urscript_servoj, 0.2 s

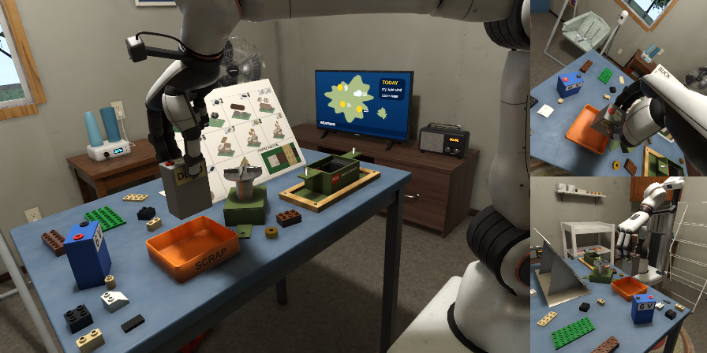R joints -45 -1 89 -50 78 28, 510 332 194, 0 -1 -100, 100 0 0, 41, tips 21 37 176, 33 99 178, 8 99 177, -14 60 80, -31 60 72. Torso joints 251. Base. Camera -44 609 398, 71 -60 -37, -67 -74 -9
servoj([-0.7797, -0.0170, 1.5603, -0.8736, 1.3617, 0.4920])
rq_move(178)
set_thumb([0.021, 0.037, 0.176])
set_index([0.033, 0.099, 0.178])
set_middle([0.008, 0.099, 0.177])
set_ring([-0.014, 0.060, 0.080])
set_little([-0.031, 0.060, 0.072])
set_torso([0.251])
set_base([0.000, 0.000, 0.0000])

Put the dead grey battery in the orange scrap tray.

servoj([-0.7879, -0.0028, 1.6077, -0.8600, 1.2899, 0.5593])
rq_move(206)
set_thumb([0.024, 0.065, 0.167])
set_index([0.032, 0.084, 0.174])
set_middle([0.008, 0.085, 0.173])
set_ring([-0.014, 0.060, 0.079])
set_little([-0.030, 0.059, 0.072])
set_base([0.000, 0.000, 0.0001])
